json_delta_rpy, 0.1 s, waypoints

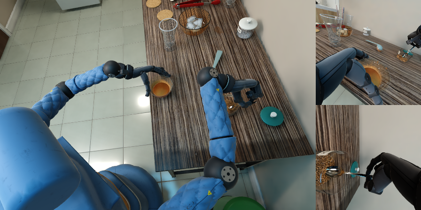R 753 -292 105, -14 -75 -65, 95 -28 11, 0, tips 17 35 108, 24 52 109, 6 44 65, -13 42 58. L 640 82 48, 0 -77 -64, -100 0 -1, 96, tips 18 30 111, 29 -107 123, 6 -106 124, -17 -102 121. Camera 345 -272 741, 27 37 -89, 64 -76 -13

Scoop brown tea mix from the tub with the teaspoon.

{"right": {"position": {"x": 0.3, "y": -2.2, "z": -5.0}, "rotation": {"roll": 4.1, "pitch": 1.2, "yaw": 0.0}, "thumb": {"thumb_x": 1.2, "thumb_y": 4.7, "thumb_z": -2.7}, "index": {"index_x": 0.0, "index_y": -2.3, "index_z": -1.1}, "middle": {"middle_x": 0.0, "middle_y": -0.9, "middle_z": -0.1}, "ring": {"ring_x": 0.2, "ring_y": -0.9, "ring_z": -0.1}}, "left": {"position": {"x": -0.3, "y": -0.5, "z": -2.4}, "rotation": {"roll": 0.1, "pitch": 0.0, "yaw": 0.0}, "thumb": {"thumb_x": -1.0, "thumb_y": -4.0, "thumb_z": 3.0}, "index": {"index_x": 0.1, "index_y": 5.0, "index_z": 1.7}, "middle": {"middle_x": 0.0, "middle_y": 0.2, "middle_z": 0.0}, "ring": {"ring_x": -0.1, "ring_y": 0.2, "ring_z": 0.0}}}
